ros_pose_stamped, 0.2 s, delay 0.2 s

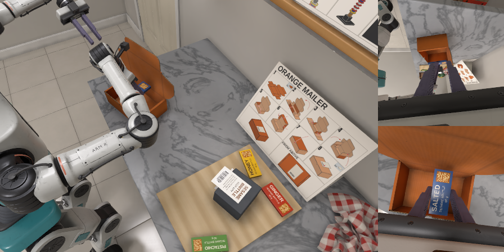R 532 -18 920, 35 1 -94, 4 -100 0, 47. L 568 274 1006, 0 -82 -58, 100 1 0, 30. Base. Camera 148 -666 1694, 42 39 -82, 67 -74 0
right_pose: {position: {x: 0.5316, y: -0.0183, z: 0.9196}, orientation: {x: -0.983, y: -0.018, z: -0.180, w: 0.002}}
right_gripper: {position: 0.0471}
left_pose: {position: {x: 0.5676, y: 0.2740, z: 1.0061}, orientation: {x: 0.625, y: 0.630, z: -0.325, w: 0.326}}
left_gripper: {position: 0.0299}
base: {forward: 0.0000, left: 0.0000, turn_left: 0.000}

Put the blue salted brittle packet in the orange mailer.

right_pose: {position: {x: 0.5310, y: 0.0418, z: 0.9143}, orientation: {x: -0.983, y: -0.001, z: -0.183, w: 0.001}}
right_gripper: {position: 0.0373}
left_pose: {position: {x: 0.5674, y: 0.2741, z: 1.0059}, orientation: {x: 0.626, y: 0.630, z: -0.325, w: 0.326}}
base: {forward: -0.0001, left: 0.0001, turn_left: 0.000}
